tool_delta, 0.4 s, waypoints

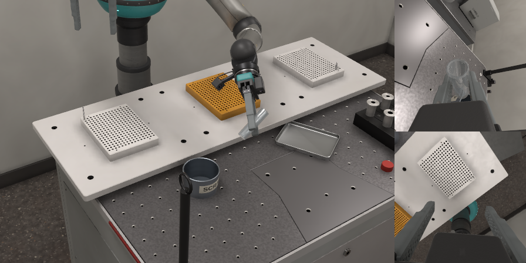R -230 587 1227, 0 100 0, -98 0 20, 80. L 165 787 1097, 9 46 -88, -33 -82 -47, 23. Camera 885, 2 59 81, 100 -3 0

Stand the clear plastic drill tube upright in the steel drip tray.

R500500500500500500500 L574432458523511554478
